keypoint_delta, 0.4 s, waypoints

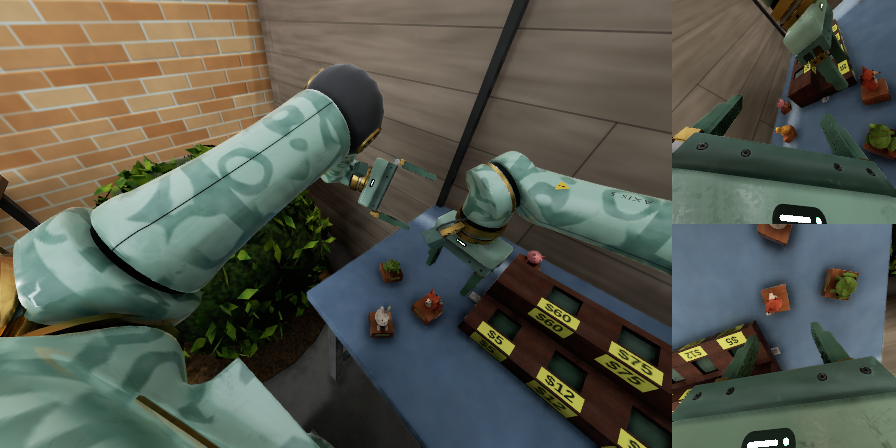R 227 381 262, -1 100 0, -53 0 85, 73. L 182 308 402, 88 18 -45, -37 85 -38, 110. Base. Camera 1282, 0 68 73, 100 0 0

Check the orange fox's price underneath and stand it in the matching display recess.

R482569477500499497499500497 L500500500
